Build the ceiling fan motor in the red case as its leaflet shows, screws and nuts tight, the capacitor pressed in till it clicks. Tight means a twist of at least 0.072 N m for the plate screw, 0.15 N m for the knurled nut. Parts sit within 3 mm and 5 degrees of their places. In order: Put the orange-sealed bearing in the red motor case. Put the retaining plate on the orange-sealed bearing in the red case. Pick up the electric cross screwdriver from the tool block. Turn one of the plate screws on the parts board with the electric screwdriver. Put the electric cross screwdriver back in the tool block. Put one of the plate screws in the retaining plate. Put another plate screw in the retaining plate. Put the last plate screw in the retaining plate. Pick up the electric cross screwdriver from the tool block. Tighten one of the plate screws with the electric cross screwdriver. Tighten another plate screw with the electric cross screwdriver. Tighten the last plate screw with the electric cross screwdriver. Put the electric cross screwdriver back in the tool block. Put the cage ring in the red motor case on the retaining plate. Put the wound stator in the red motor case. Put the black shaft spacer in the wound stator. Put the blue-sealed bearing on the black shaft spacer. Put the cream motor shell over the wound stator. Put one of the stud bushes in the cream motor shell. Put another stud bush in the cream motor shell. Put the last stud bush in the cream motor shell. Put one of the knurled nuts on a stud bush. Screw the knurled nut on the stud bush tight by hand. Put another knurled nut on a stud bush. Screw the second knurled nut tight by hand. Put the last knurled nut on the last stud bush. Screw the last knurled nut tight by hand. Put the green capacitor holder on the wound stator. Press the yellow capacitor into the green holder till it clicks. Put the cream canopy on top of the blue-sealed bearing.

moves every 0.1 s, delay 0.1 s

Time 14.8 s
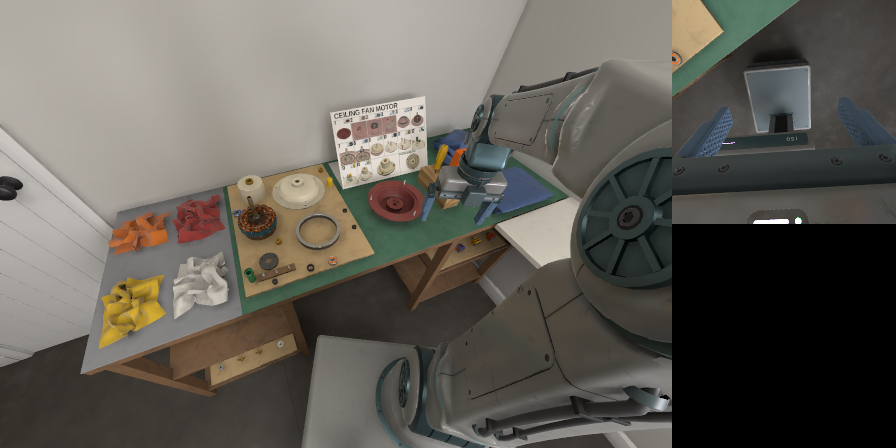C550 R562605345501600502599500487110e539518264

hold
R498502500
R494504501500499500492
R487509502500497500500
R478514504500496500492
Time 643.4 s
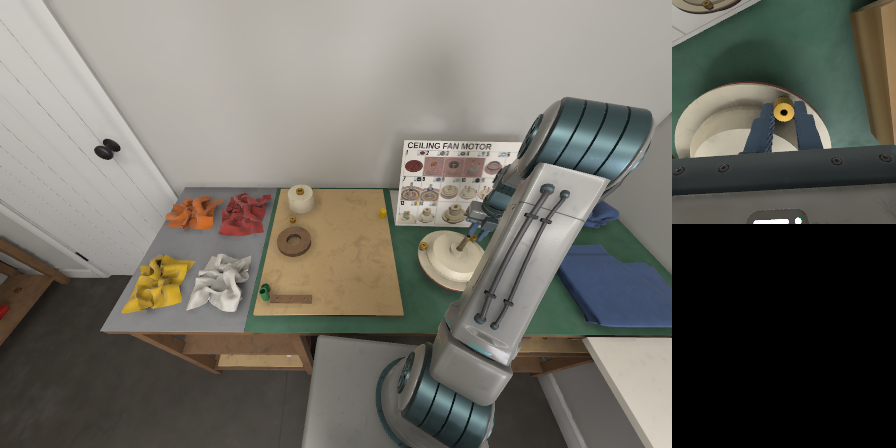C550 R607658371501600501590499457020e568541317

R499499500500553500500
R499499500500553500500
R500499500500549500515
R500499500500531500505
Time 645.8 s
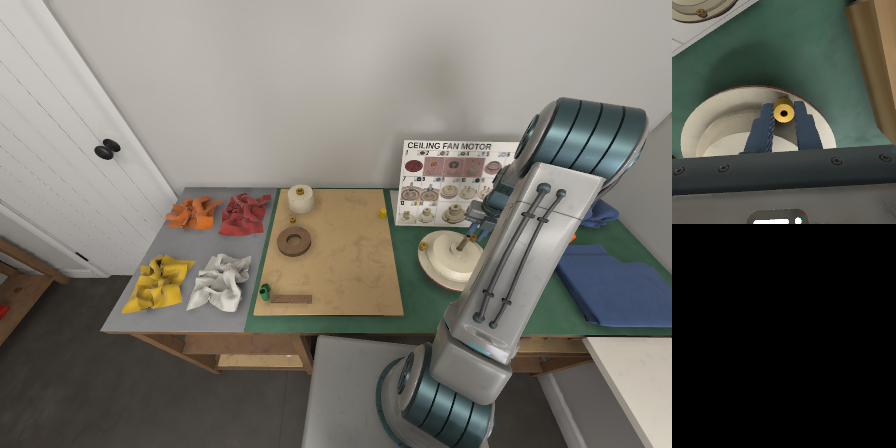C550 R608658371501600501586499449020e569542317

R500499500500552500500
R500499500500552500500
R500499500500548500500
R500498500500531500500
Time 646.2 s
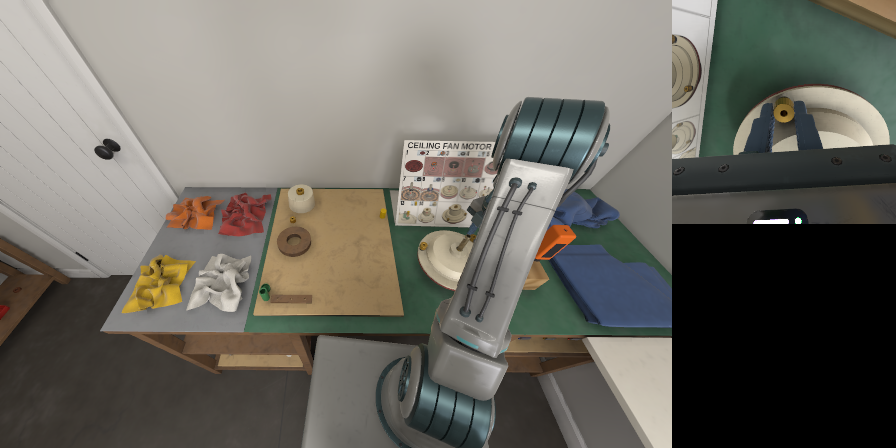C550 R609658370502600500527500404020e563542321

hold
hold
hold
R500500500500500500500
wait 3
R500500500500500500515
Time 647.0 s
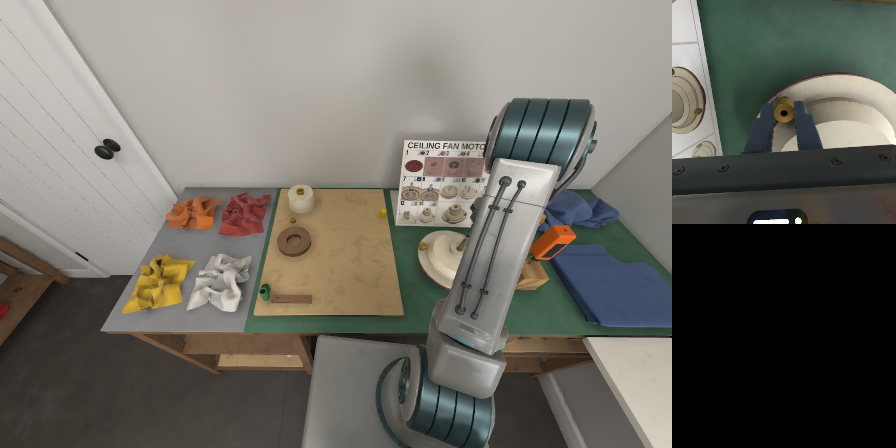C550 R609658370502600500509500400020e561543322

R500500500500500500506
hold
hold
R500500500500492500500
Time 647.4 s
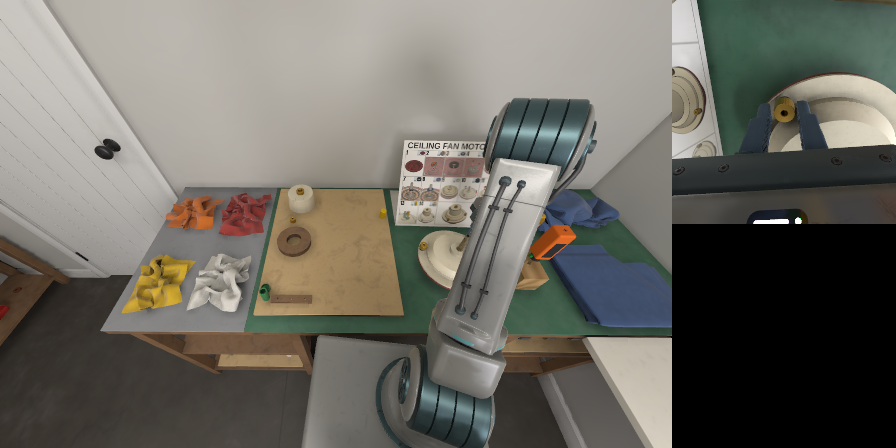C550 R609658370502600500509500400026e561543322

R500500500500472500500
R500499500500456500500
R500499500500449500500
R500500500500448500500
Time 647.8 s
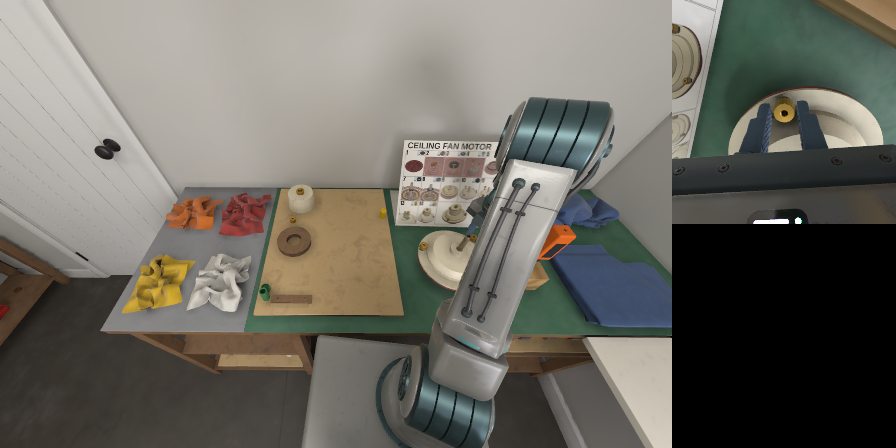C550 R608658371502600500552500414026e563542320

R500500500500448500500
R500500500500456500500
R500500500500476500500
R500500500500493500500
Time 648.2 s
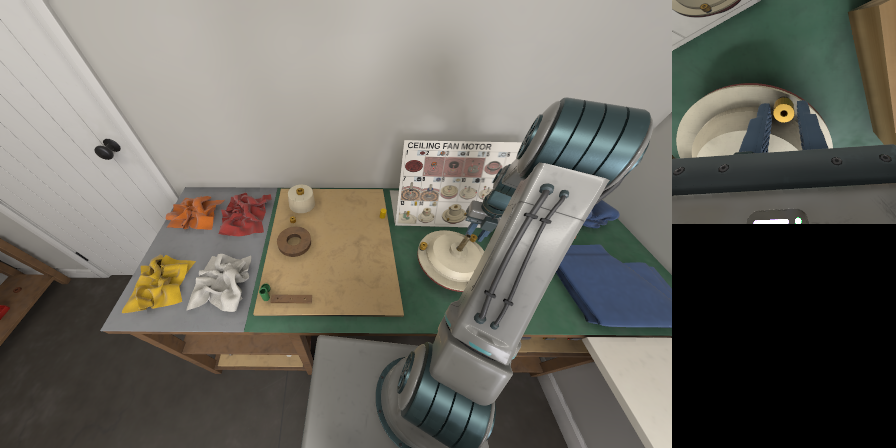C550 R608658371501600501594499466026e569542317

hold
R500500500500500500474
hold
hold
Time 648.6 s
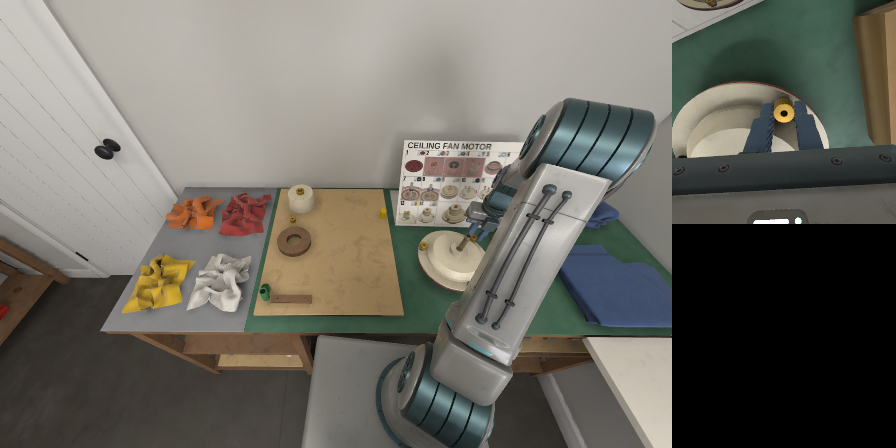C550 R608658371501600501595500468021e570542316

hold
R500500500500508500500
R500499500500528500500
R500499500500544500500
R499499500500550500500
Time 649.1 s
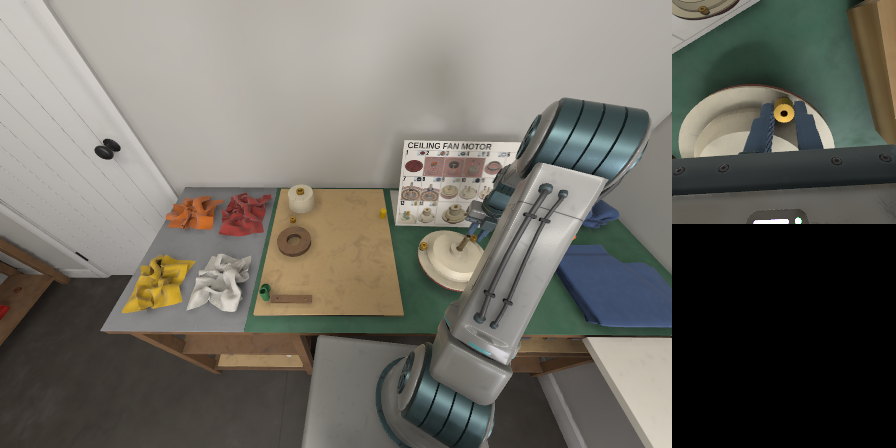C550 R608658371501600501588500452021e568542317

R499499500500551500500
R500500500500552500500
R500500500500544500514
R500500500500524500505
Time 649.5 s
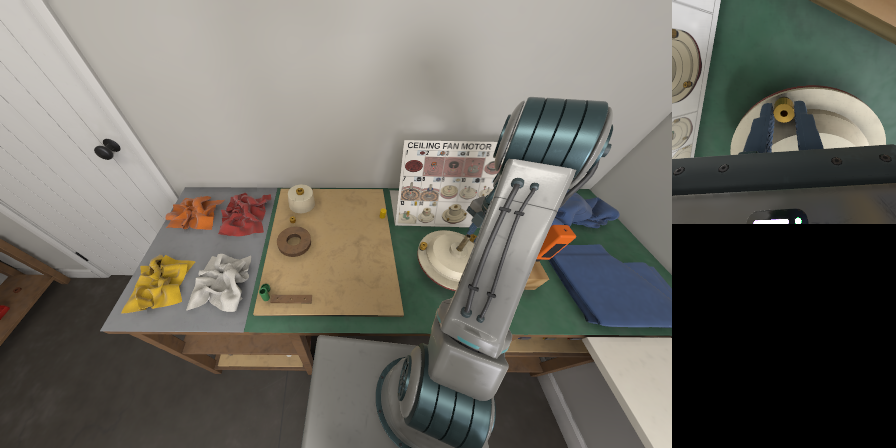C550 R609658371502600500531500405021e562543321

hold
hold
R500500500500492500500
R500500500500473500500
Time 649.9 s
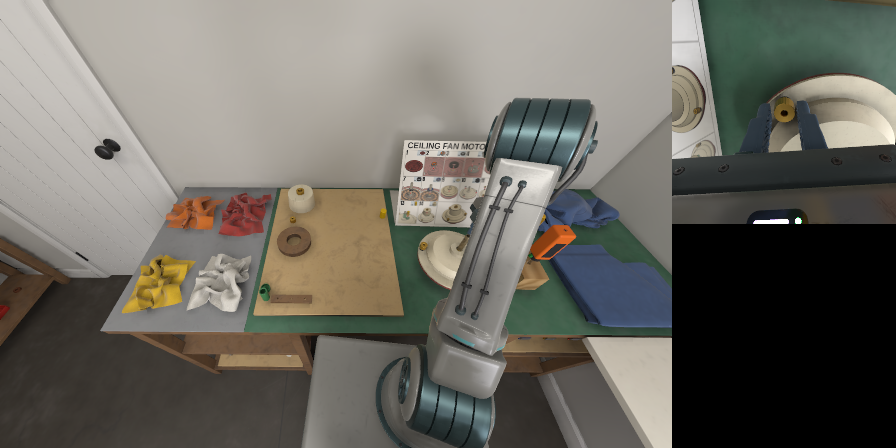C550 R609658370502600500510500401026e561543322

R500500500500456500500
R500500500500450500500
R500499500500449500500
R500499500500449500500
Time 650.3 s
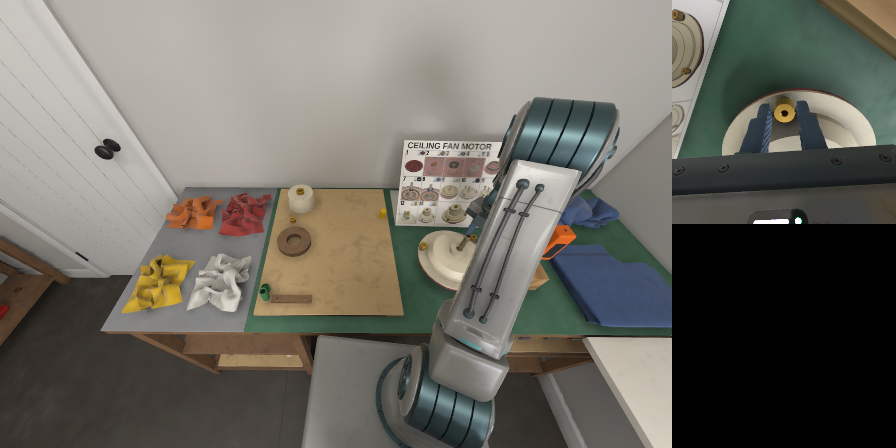C550 R608659371501600501560500420026e565542319

R500499500500457500500
R501500500500476500500
hold
hold
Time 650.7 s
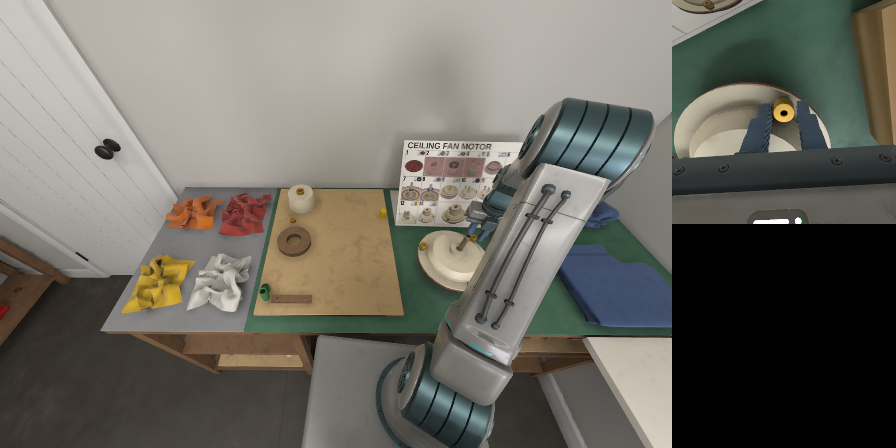C550 R608658371501600501594500466026e570542316

R499500500500500500474
hold
hold
hold
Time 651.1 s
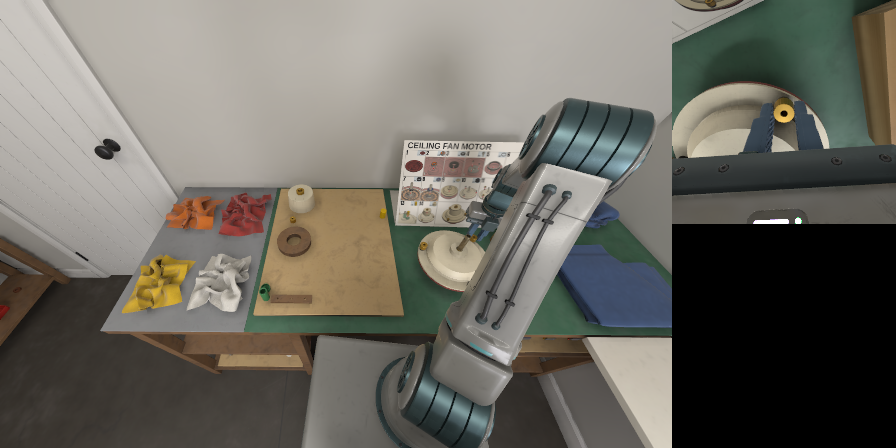C550 R608658371501600501594500467020e570542316

R500500500500508500500
R500500500500527500500
R500500500500544500500
R500500500500550500500
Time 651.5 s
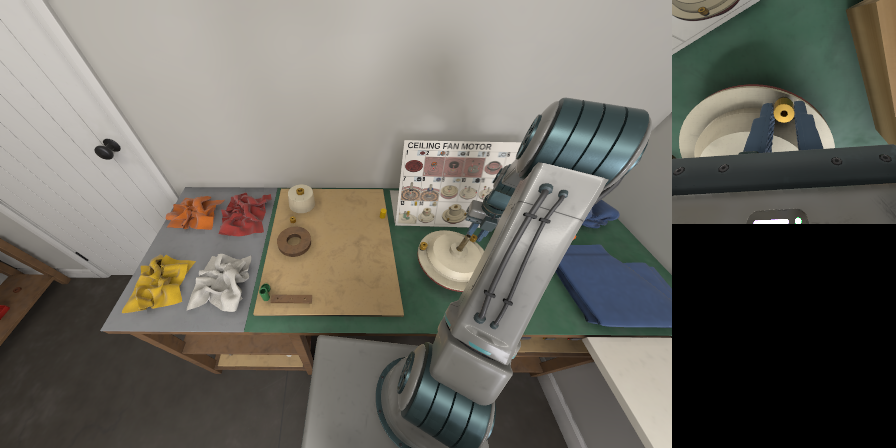C550 R608658371501600501587500452020e568542317

R500500500500551500500
R500500500500551500500
R500500500500543499500
R500500500500523499500
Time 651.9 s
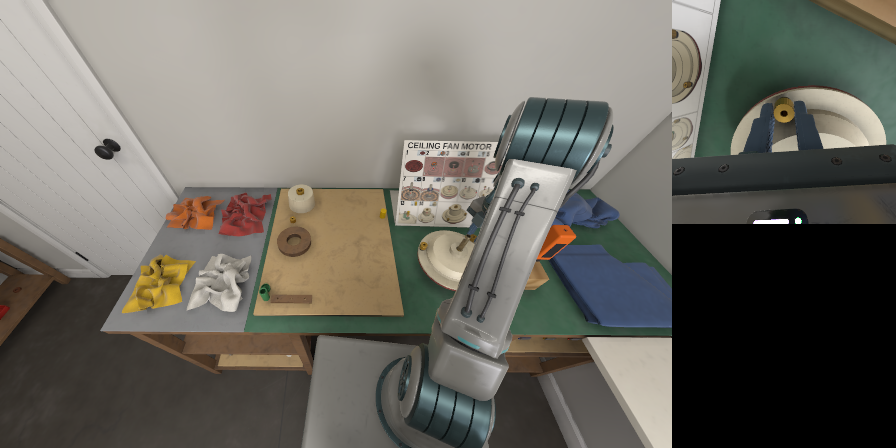C550 R609658371501600500531500405020e563543321

R500500500500507500500
hold
hold
R500500500500500500515
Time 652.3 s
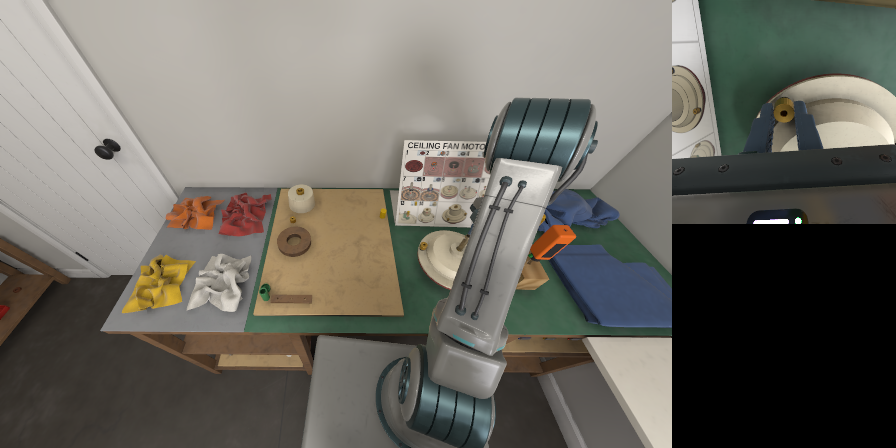C550 R609658370502600500511500401020e561543322

R500500500500500500505
hold
hold
R500500500500492500500
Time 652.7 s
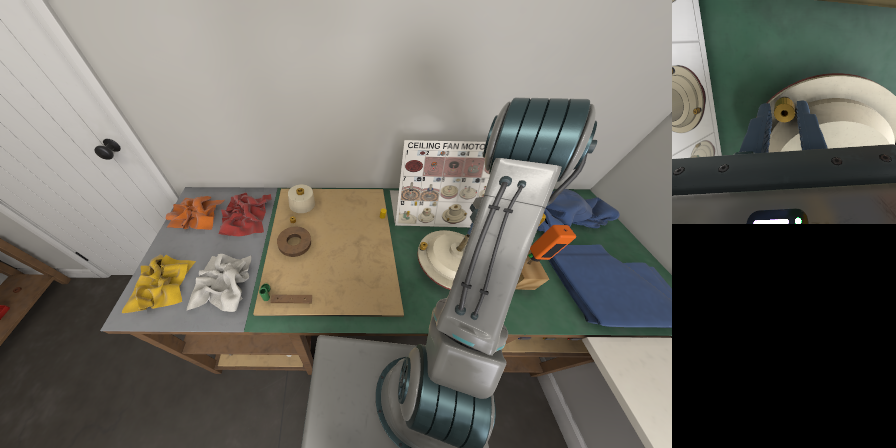C550 R609658370502600500511500401025e561543322

R500500500500473500500
R500499500500457500500
R500500500500450500500
R500500500500449500500
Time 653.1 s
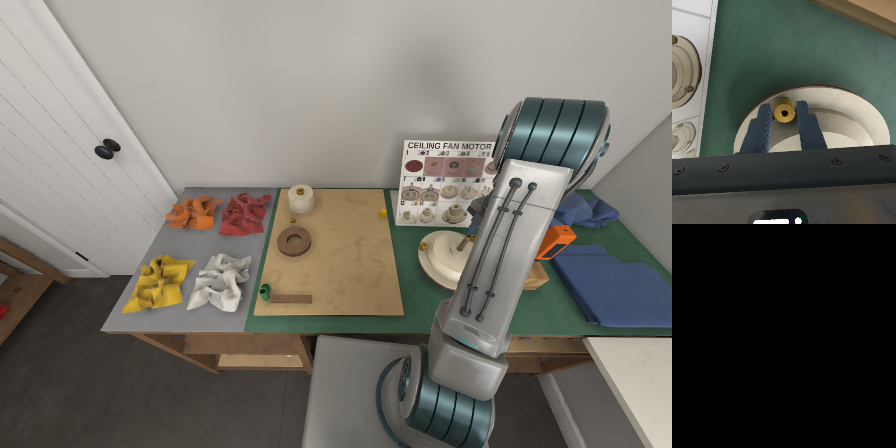C550 R609658371502600500544499410025e564542320

R500500500500450500500
R500499500500458500500
R500500500500476500500
R500500500
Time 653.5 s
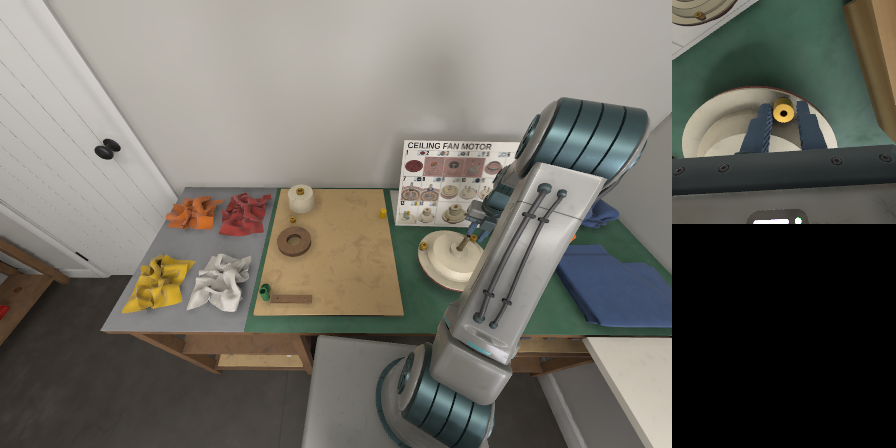C550 R608658371501600502592499460025e569542316

hold
R500500500500501500474
hold
hold
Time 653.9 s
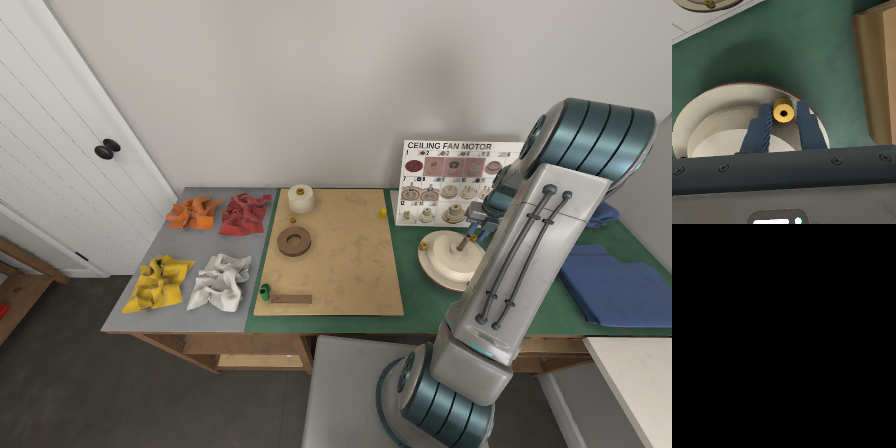C550 R608658371501600502594499466021e570542316

R500500500
R500500500500507500500
R500500500500526500500
R500500500500543500500
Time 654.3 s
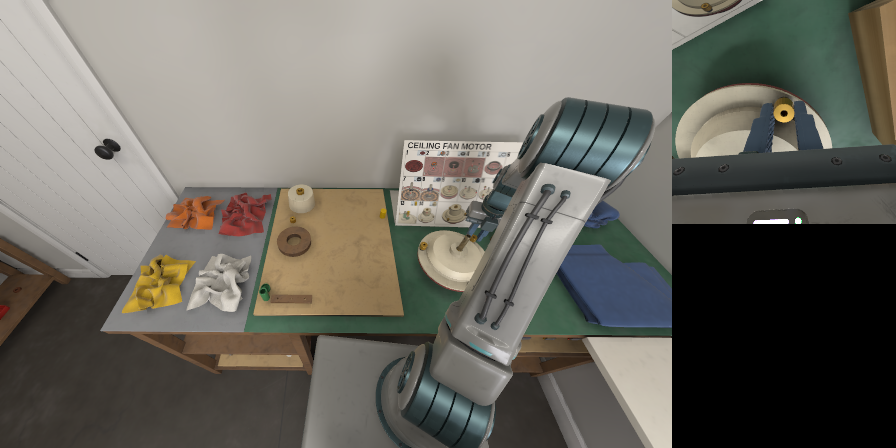C550 R608658371501600502591499458020e569542316

R500500500500550500500
R499499500500550500500
R499499500500550500500
R499499500500542500514
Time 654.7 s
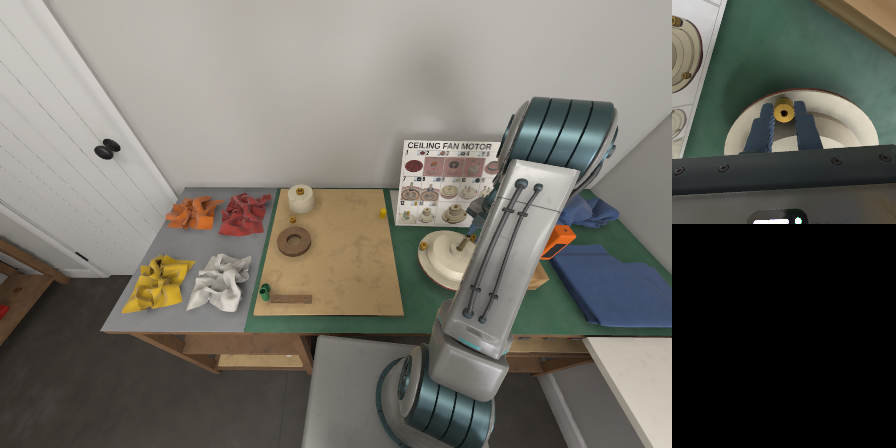C550 R609658371502600500541500409020e564542320

R499499500500523500505
R499499500500507500500
R501500499
R501500499500492500500
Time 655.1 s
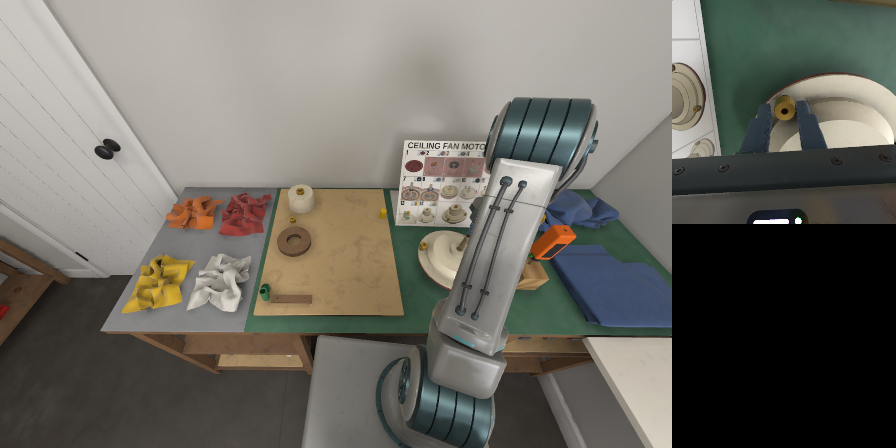C550 R609658370502600500511500401025e561543322

R500500500500474500500
R500500500500458500500
R501500500500451500500
R501500500500450500500
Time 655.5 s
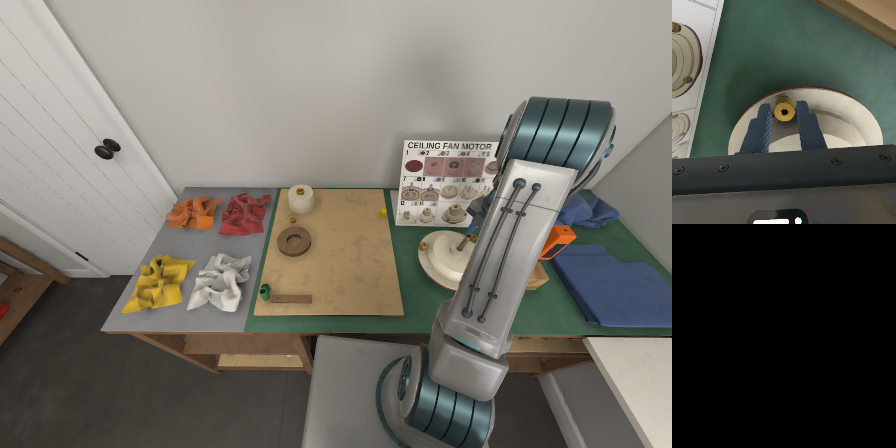C550 R608658371502600501552500415025e563542320

R500500500500450500500
R500500500500457500500
R500500500500476500500
hold
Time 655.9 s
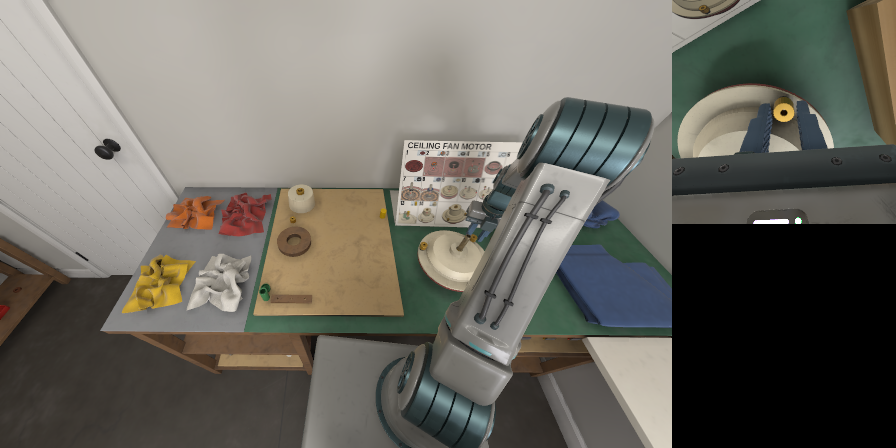C550 R608658371501600502593499464025e569541316

hold
R500500500500501500475
hold
hold
hold
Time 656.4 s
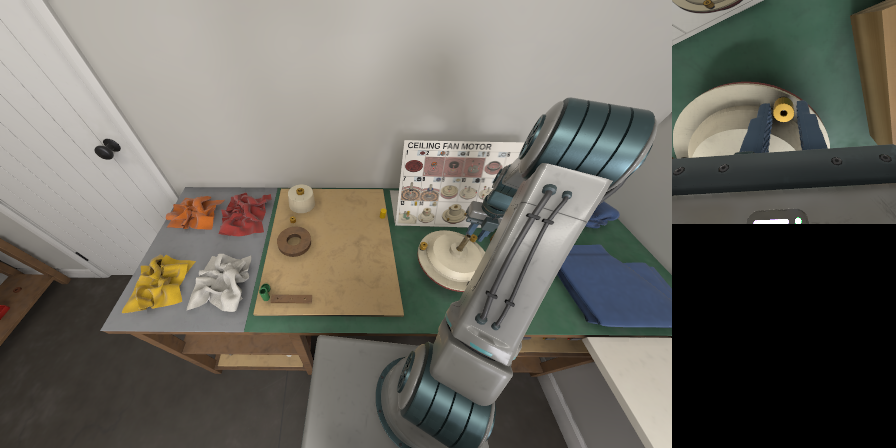C550 R608658371501600502594499466025e570542316

hold
hold
R500500500500507500500
R500500500500526500500
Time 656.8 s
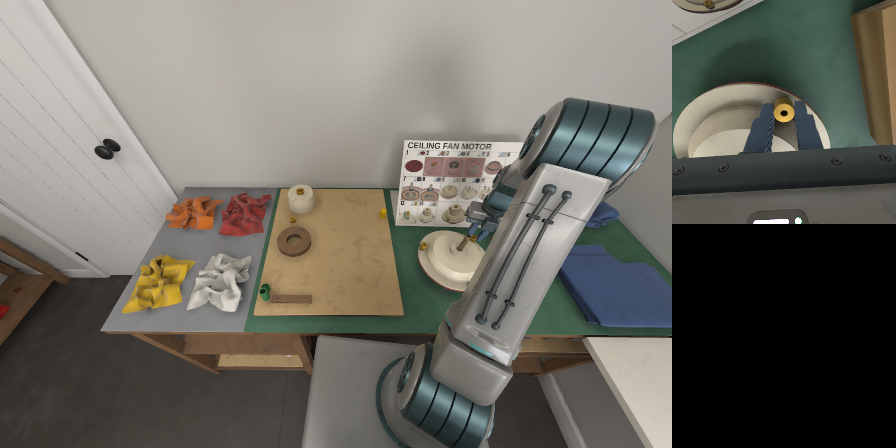C550 R608658371501600502594499465021e570542316

R500500500500542500500
R500500500500549500500
R500500500500550500500
R500499500500549500500
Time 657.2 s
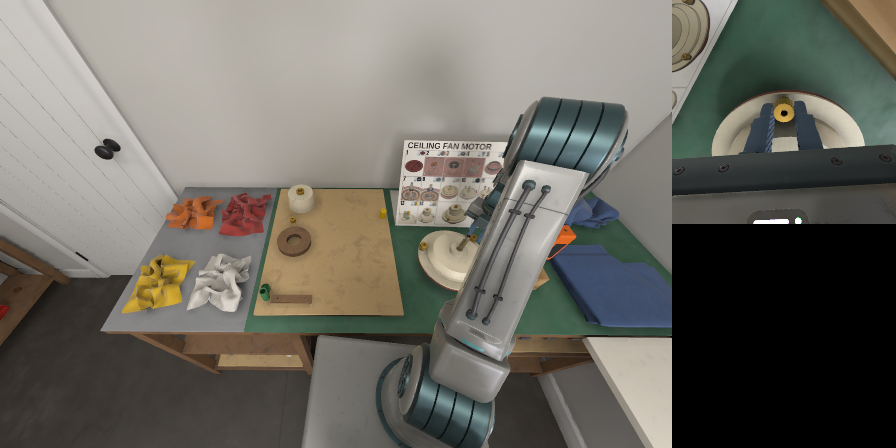C550 R608658371502600501557500418020e566542319

R500499500500542500500
R500499501500523500500
R500499501500507500500
hold
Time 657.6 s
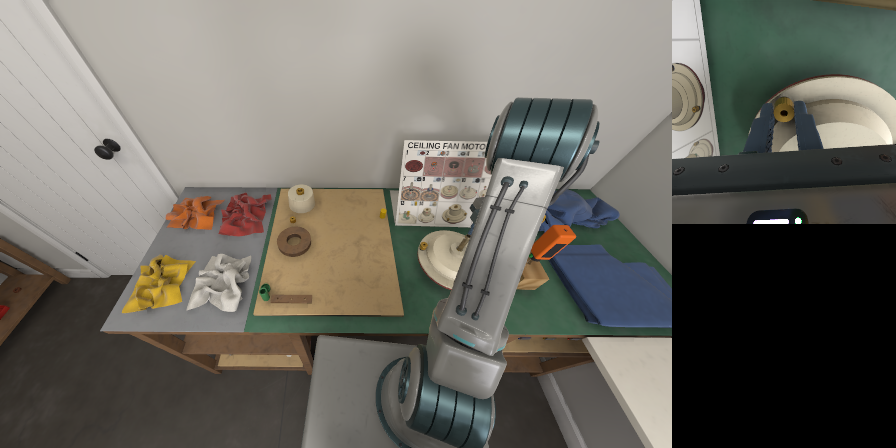C550 R609658370502600500512500401020e561543322

hold
R500499501500499500514
R500499501500499500505
hold
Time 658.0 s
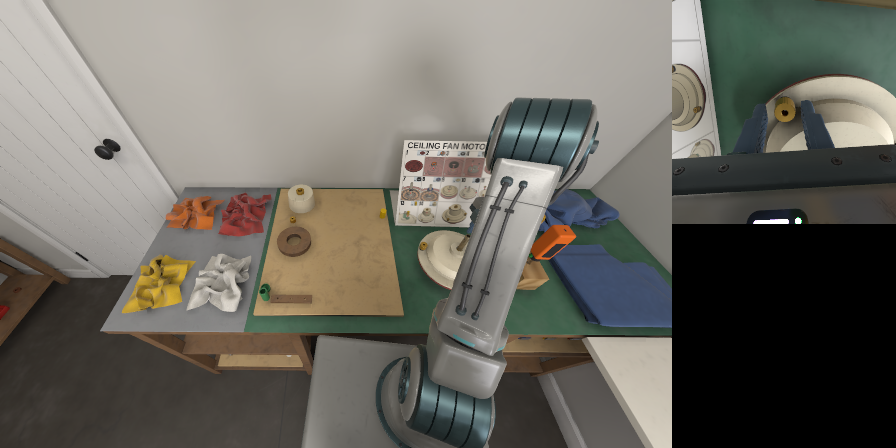C550 R609658371502600500512500401034e561543322

R500500499
R500500499500493500500
R500500500500474500500
R500500500500458500500
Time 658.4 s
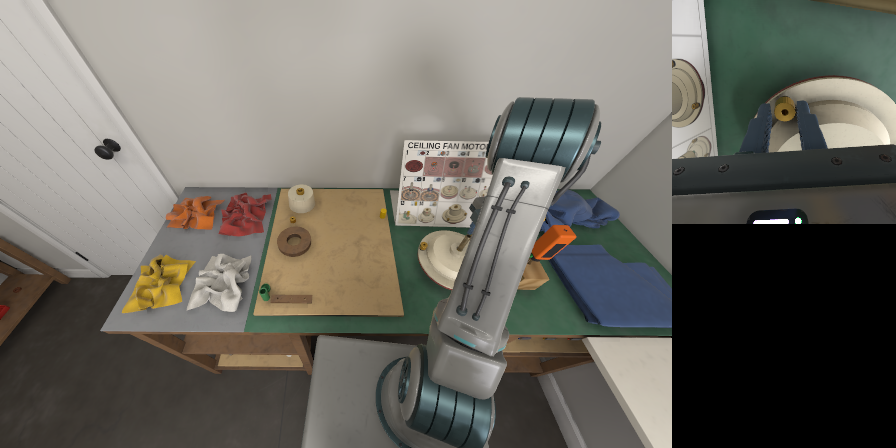C550 R609658371502600500521500402025e561543322

R500500500500451500500
R500501499500451500500
R500501499500451500500
R500500500500458500500
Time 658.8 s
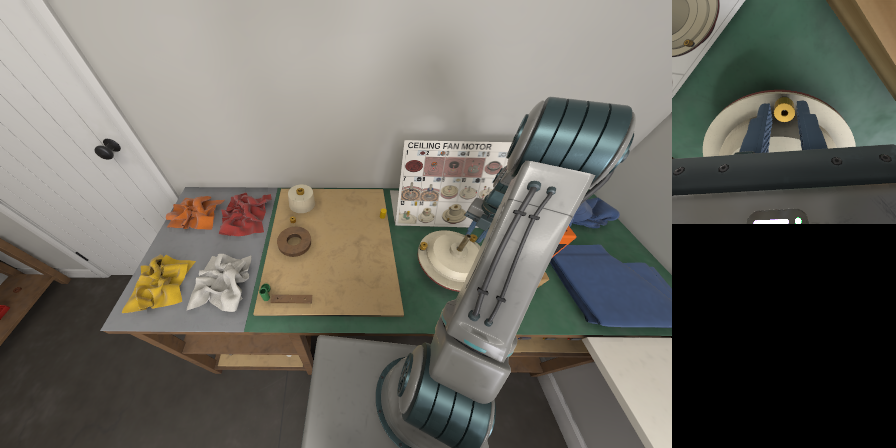C550 R608659371501600501579500439025e567542318

R500499500500477500500
hold
hold
R500500500500500500474
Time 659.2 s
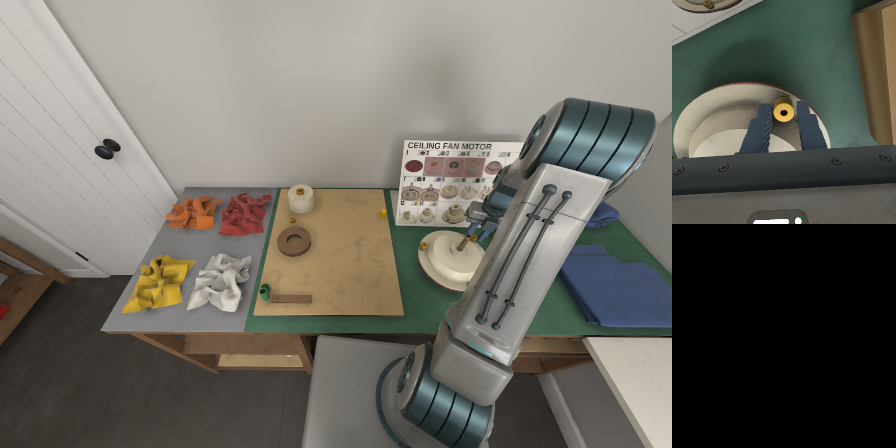C550 R608658371501600502594499465025e570541316

hold
hold
hold
R500500500500508500500
R500500500500526500500
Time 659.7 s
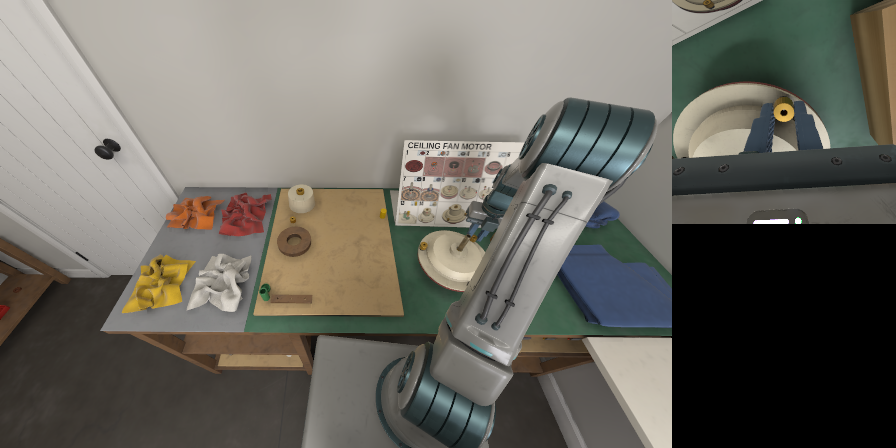C550 R608658371501600502594500465020e570542316

R500501500500542500500
R499501500500548500500
R499501500500549500500
R500501500500549500500
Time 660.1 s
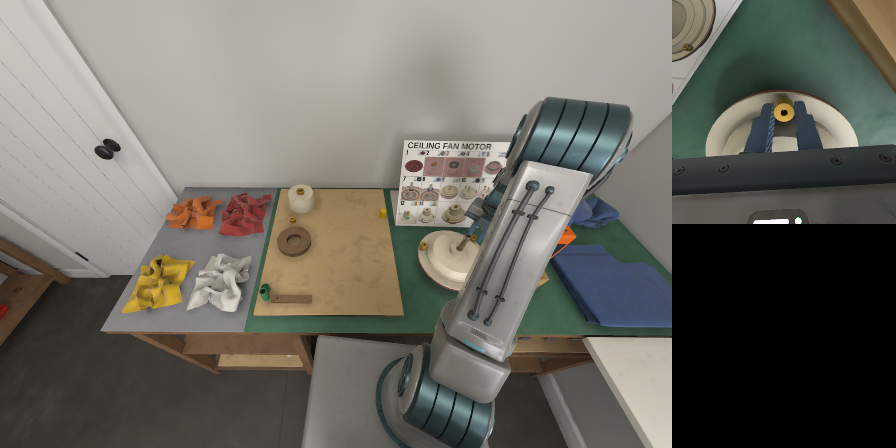C550 R608658371502600501564500423020e566542319

R500501500500541500515
R500501500500523500506
hold
hold
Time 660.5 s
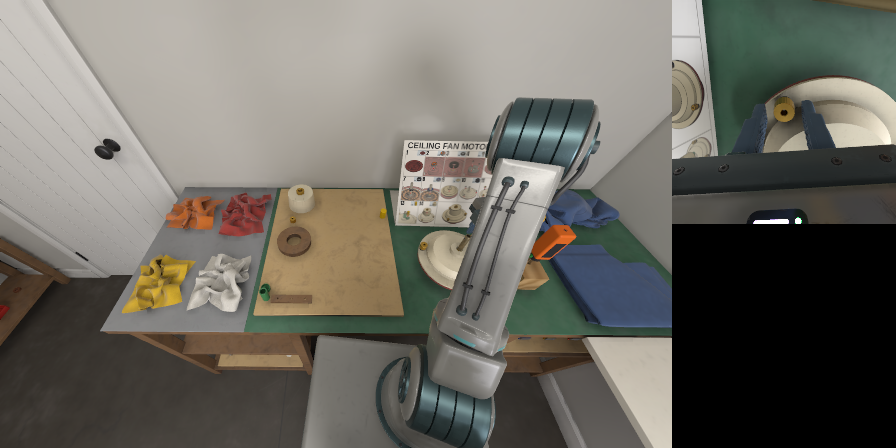C550 R609659370502600500513500401027e561543322

R500500499500492500500
R500500500500474500500
R500499500500458500500
R501499500500452500500
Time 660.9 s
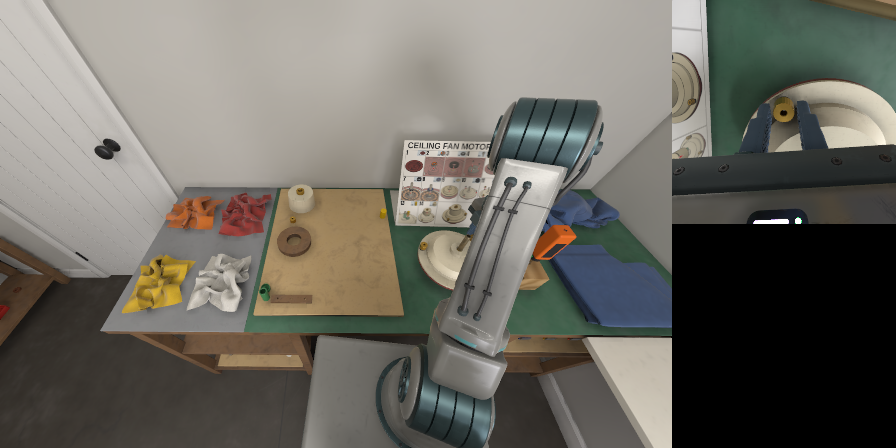C550 R609659370502600500529499404026e562543321

R500500500500452500500
R500500500500452500500
R500500500500459500500
R501500500500477500500
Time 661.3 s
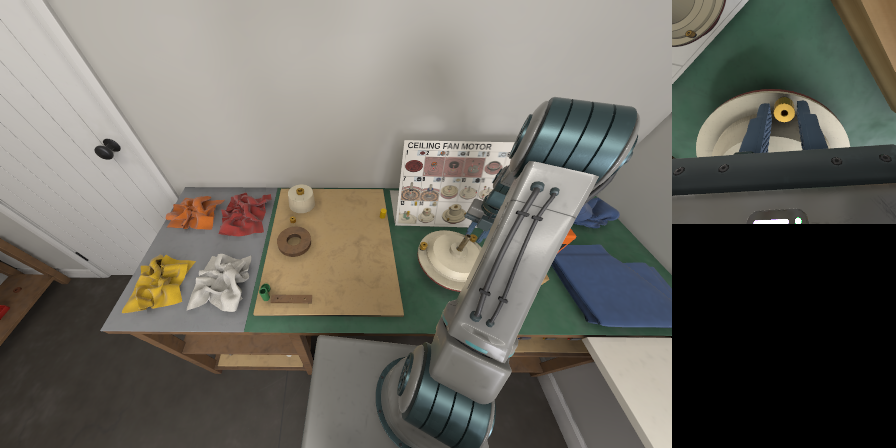C550 R608659371501600501584499446026e568542317

hold
hold
R500499500500500500474
hold
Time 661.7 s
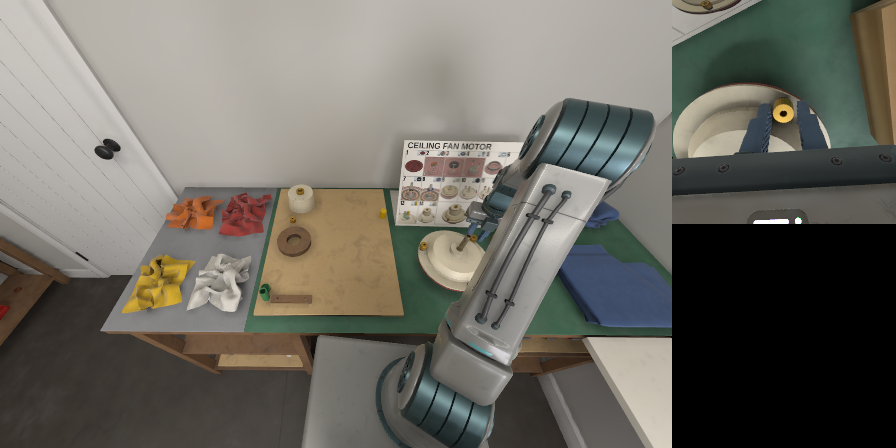C550 R608659371501600501593499464026e570542316

hold
hold
R500499500500508500500
R500499500500526500500
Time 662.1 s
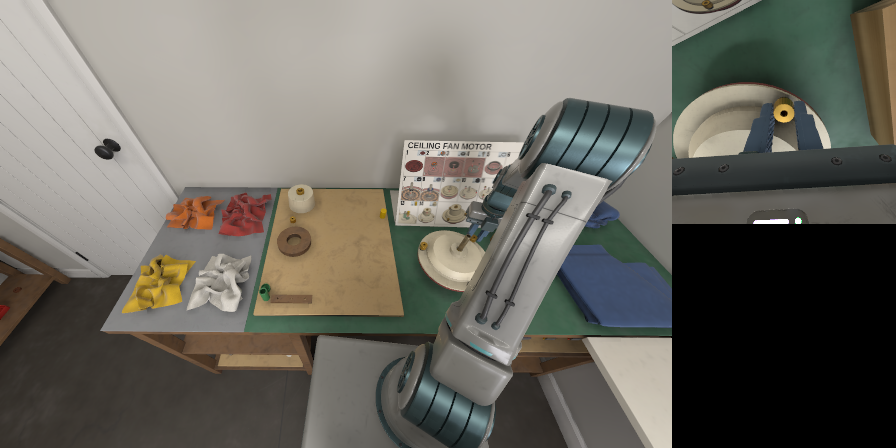C550 R608659371501600501593500464020e570542316

R500499500500541500500
R500499500500547500500
R500499500500548500500
R500499500500549500500
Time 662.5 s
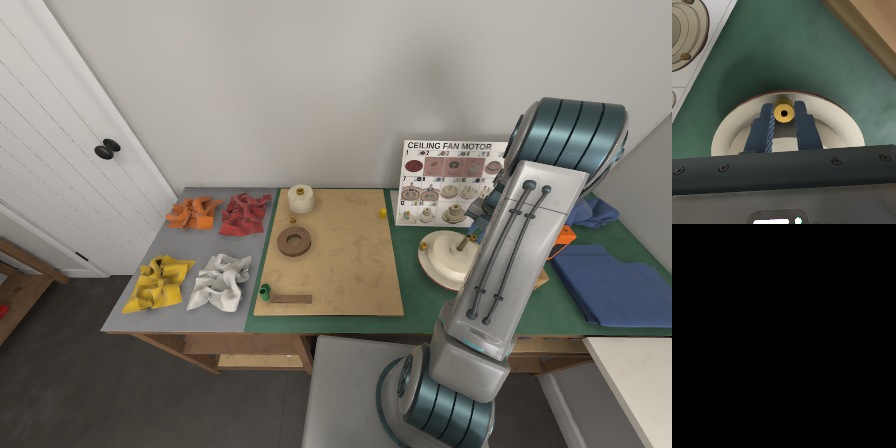C550 R608659371502600501557500418020e566542319

R500498501500541500500
R500498501500522500500
R500498501500507499500
hold
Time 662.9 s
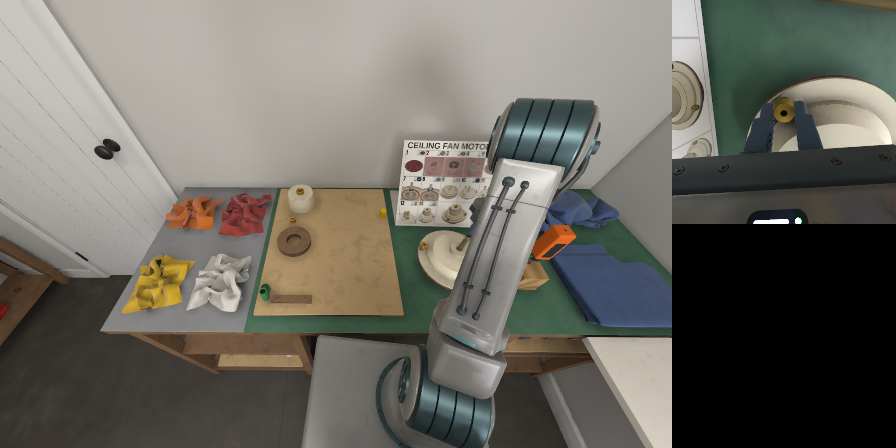C550 R609659370502600500514500401020e561543322

hold
R500498501500499500515
R500498501500499500505
hold
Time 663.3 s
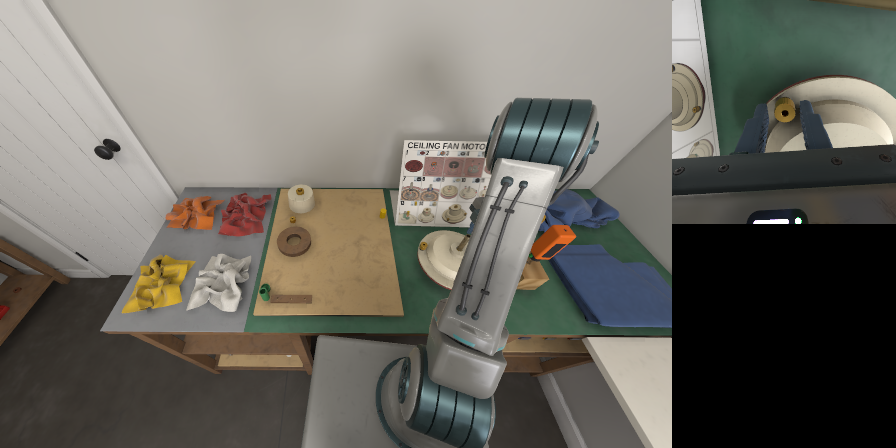C550 R609658371502600500513500401035e561543322

hold
hold
hold
hold
hold
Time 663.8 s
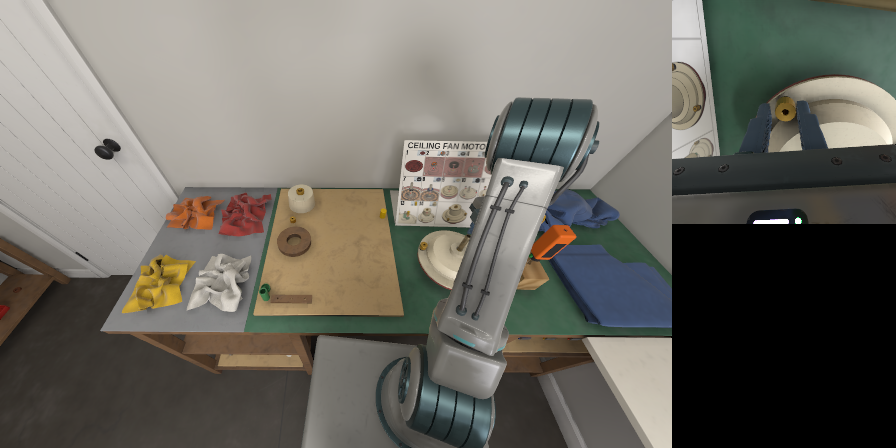C550 R609658371502600500514499401025e561543322

R500500499500493500500
R500501499500475500500
R500501499500459500500
R500500499500453500500
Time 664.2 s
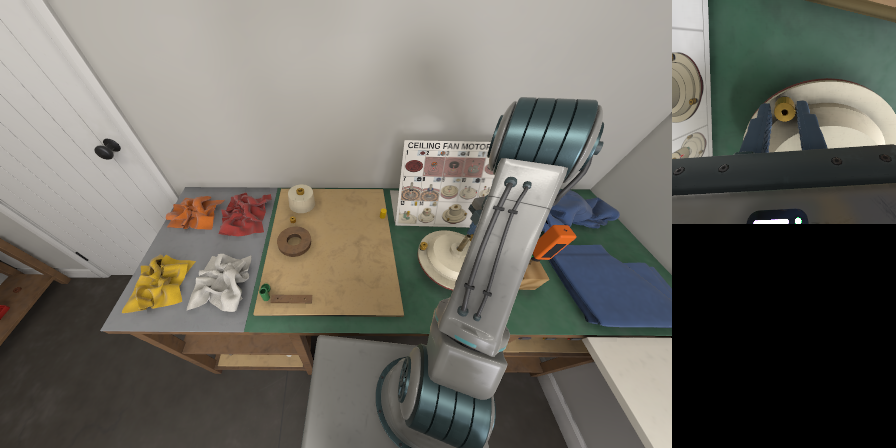C550 R609658371502600500529499404025e562543321

R499499500500452500500
R500500500500452500500
R500500500500459500500
R500500499500477500500
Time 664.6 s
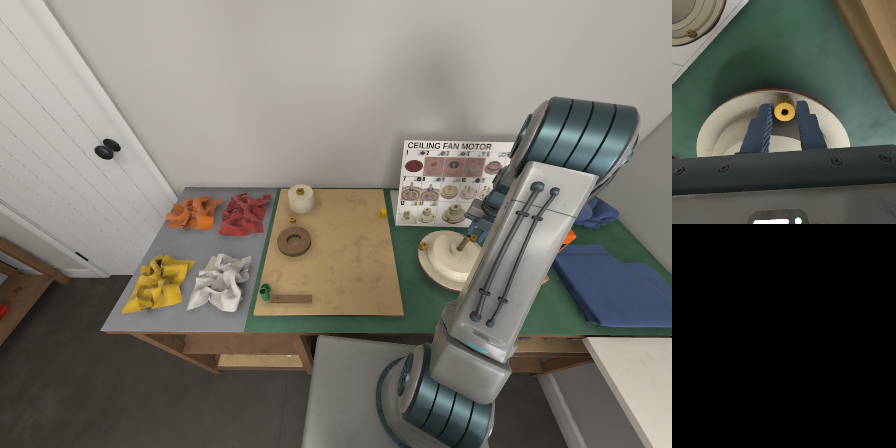C550 R608658371502600501584499446025e568542317

hold
hold
R500500500500501500475
hold
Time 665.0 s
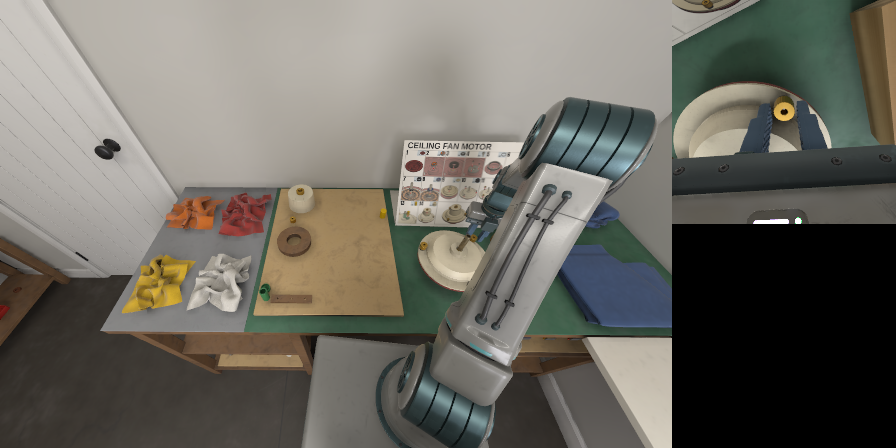C550 R608658371501600502593499464025e570541316

hold
hold
R500500500500504500500
R500500500500513500500
